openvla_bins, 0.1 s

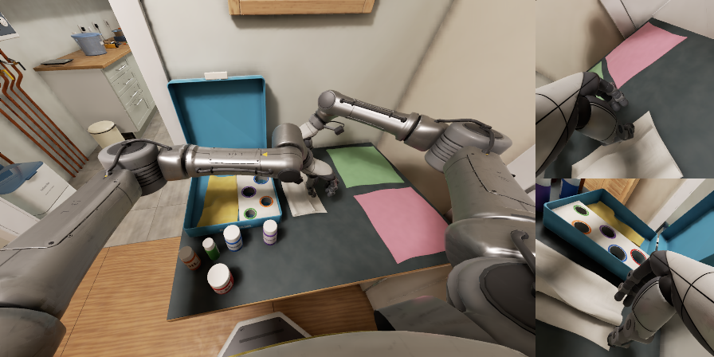R 113 -78 717, -1 70 72, -99 12 -12, 42, tips 11 1 134, 25 60 135, 7 60 135, -12 60 132. L 160 50 594, 1 69 72, -99 13 -11, 36, tips 18 -45 132, 25 -97 136, 7 -97 135, -12 -98 131. Base. Head -12 46. Camera 542, 0 -69 -72

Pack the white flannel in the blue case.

126 132 131 128 127 129 104 128 128 128 128 128 128 128 128 128 128 128 128 125 132 131 128 129 127 90 128 128 128 128 128 128 128 128 128 128 128 128 128 128 128 128 128
